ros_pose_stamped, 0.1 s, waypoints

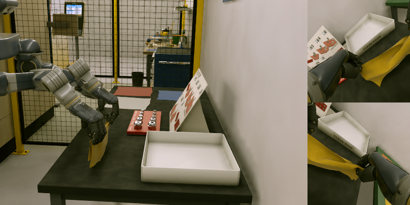R 462 -178 125, 3 -1 -100, 100 -3 3, 0, tips 17 49 119, 22 63 126, 4 62 125, -12 57 122, -27 59 109. L 477 27 126, 4 0 -100, -100 3 -3, 0, tips 19 -50 120, 26 -59 126, 4 -51 123, -12 -50 122, -28 -52 110. Base. Camera 721 -1202 554, -5 96 -27, 100 6 2
right_pose: {position: {x: 0.4623, y: -0.1781, z: 0.1249}, orientation: {x: 0.719, y: 0.695, z: 0.008, w: 0.014}}
right_gripper: {position: 0.0000}
right_thumb: {thumb_x: 0.0166, thumb_y: 0.0492, thumb_z: 0.1194}
right_index: {index_x: 0.0218, index_y: 0.0633, index_z: 0.1255}
right_middle: {middle_x: 0.0038, middle_y: 0.0623, middle_z: 0.1247}
right_ring: {ring_x: -0.0120, ring_y: 0.0574, ring_z: 0.1218}
right_little: {little_x: -0.0275, little_y: 0.0591, little_z: 0.1091}
left_pose: {position: {x: 0.4772, y: 0.0266, z: 0.1261}, orientation: {x: -0.696, y: 0.718, z: -0.011, w: 0.014}}
left_gripper: {position: 0.0000}
left_thumb: {thumb_x: 0.0189, thumb_y: -0.0504, thumb_z: 0.1199}
left_index: {index_x: 0.0262, index_y: -0.0590, index_z: 0.1258}
left_middle: {middle_x: 0.0045, middle_y: -0.0507, middle_z: 0.1234}
left_ring: {ring_x: -0.0124, ring_y: -0.0501, ring_z: 0.1219}
left_little: {little_x: -0.0276, little_y: -0.0520, little_z: 0.1095}
base: {forward: 0.0000, left: 0.0000, turn_left: 0.000}

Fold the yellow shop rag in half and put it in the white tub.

right_pose: {position: {x: 0.4647, y: -0.1779, z: 0.1460}, orientation: {x: 0.725, y: 0.689, z: 0.010, w: 0.008}}
right_thumb: {thumb_x: 0.0194, thumb_y: 0.0705, thumb_z: 0.1062}
right_index: {index_x: 0.0201, index_y: 0.0417, index_z: 0.1171}
right_middle: {middle_x: 0.0042, middle_y: 0.0538, middle_z: 0.1209}
right_ring: {ring_x: -0.0121, ring_y: 0.0591, ring_z: 0.1217}
right_little: {little_x: -0.0273, little_y: 0.0605, little_z: 0.1092}
left_pose: {position: {x: 0.4814, y: 0.0267, z: 0.1471}, orientation: {x: -0.691, y: 0.723, z: -0.007, w: 0.006}}
left_thumb: {thumb_x: 0.0201, thumb_y: -0.0735, thumb_z: 0.1057}
left_index: {index_x: 0.0195, index_y: -0.0369, index_z: 0.1159}
left_middle: {middle_x: 0.0048, middle_y: -0.0442, middle_z: 0.1197}
left_ring: {ring_x: -0.0124, ring_y: -0.0503, ring_z: 0.1219}
left_little: {little_x: -0.0274, little_y: -0.0527, little_z: 0.1095}
base: {forward: 0.0003, left: 0.0002, turn_left: 0.000}
